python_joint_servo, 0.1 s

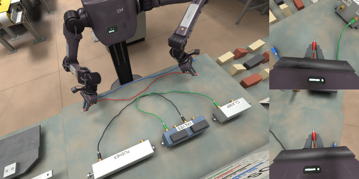R joints -1 31 -7 123 -17 -111 -82, 440 -355 84, 21 -57 -79, -95 -32 -3, 14. L joints 106 52 -125 114 -79 -37 22, 491 356 78, 41 48 -78, 75 -66 -1, 14. Torso joints 741. Base. Camera 893 -139 783, -53 12 -84, 37 92 -10
right.servo_j([-0.012, 0.542, -0.119, 2.146, -0.292, -1.946, -1.434])
right.gripper.move(0.014)
left.servo_j([1.843, 0.913, -2.190, 1.992, -1.386, -0.653, 0.390])
left.gripper.move(0.014)
torso.move(0.741)
base.move(0.000, 0.000, 0.000)

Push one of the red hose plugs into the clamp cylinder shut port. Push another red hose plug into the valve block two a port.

right.servo_j([0.071, 0.514, -0.229, 2.146, -0.330, -1.914, -1.430])
right.gripper.move(0.000)
left.servo_j([1.888, 0.997, -2.185, 1.983, -1.288, -0.651, 0.132])
left.gripper.move(0.000)
